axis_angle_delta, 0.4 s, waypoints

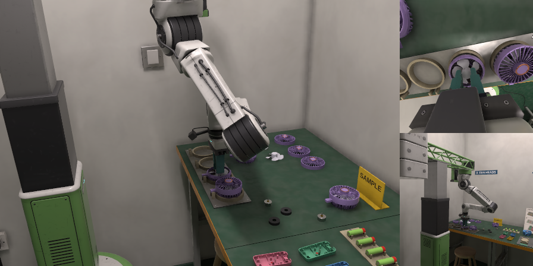R 452 54 50, 0 0 -100, 0 -100 0, 21. Base. Camera 129 -1095 672, 20 90 -38, 97 -24 -4

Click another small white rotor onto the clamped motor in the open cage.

position: 0.0 0.0 0.0; rotation: 0.53 0.61 -0.59 0.4; gripper: 3.6
base: 0.0 0.0 0.0
